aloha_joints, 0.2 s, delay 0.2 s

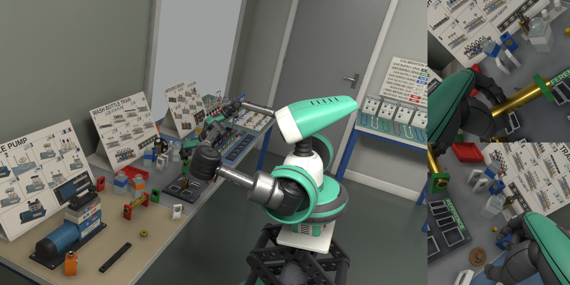R joints 112 71 -90 98 98 -61 -7, 581 -296 137, 0 0 -100, 83 55 0, 28, tips 15 17 125, 15 76 126, 6 44 74, -10 41 66, -21 39 60. L joints 114 18 -95 96 63 -82 83, 562 -43 114, 0 1 -100, -100 -2 0, 18, tips 14 -30 124, 23 -63 125, 6 -64 125, -10 -43 56, -22 -42 51. Torso joints 160. Base. Camera -19 1264 882, 31 -85 -42, -90 -41 17
[1.992, 0.309, -1.650, 1.682, 1.101, -1.435, 1.442, 0.19, 0.014, -0.030, 0.124, 0.023, -0.063, 0.125, 0.006, -0.064, 0.125, -0.010, -0.043, 0.056, -0.022, -0.042, 0.051, 1.960, 1.239, -1.574, 1.707, 1.715, -1.060, -0.127, 0.29, 0.015, 0.017, 0.125, 0.015, 0.076, 0.126, 0.006, 0.044, 0.074, -0.010, 0.041, 0.066, -0.021, 0.039, 0.060, 0.160, 0.000, 0.000, 0.000]

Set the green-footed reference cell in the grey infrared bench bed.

[1.960, 0.306, -1.641, 1.663, 1.101, -1.411, 1.469, 0.04, 0.016, -0.051, 0.117, 0.022, -0.053, 0.122, 0.006, -0.055, 0.121, -0.010, -0.043, 0.056, -0.021, -0.042, 0.051, 1.960, 1.239, -1.575, 1.706, 1.715, -1.060, -0.127, 0.29, 0.015, 0.018, 0.125, 0.015, 0.076, 0.126, 0.006, 0.043, 0.075, -0.010, 0.041, 0.066, -0.021, 0.039, 0.060, 0.160, 0.000, 0.000, 0.000]
